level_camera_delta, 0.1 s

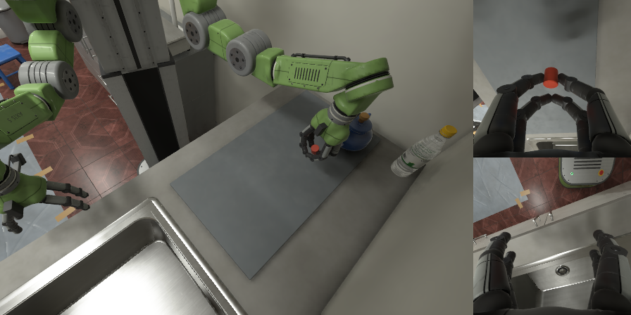R -430 566 203, 0 100 0, 91 0 40, 126, tips 18 -74 147, 18 74 147, -18 74 147, -18 -74 147. L 245 521 380, -9 100 4, 49 8 -87, 17, tips 19 14 147, 18 -19 147, -18 -7 143, -18 6 143. Base. Camera 652, 4 83 56, 100 -5 0

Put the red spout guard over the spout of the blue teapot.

R500500500 L555495528499483492485t500490496i500516494m500504498r500496498 B500500500
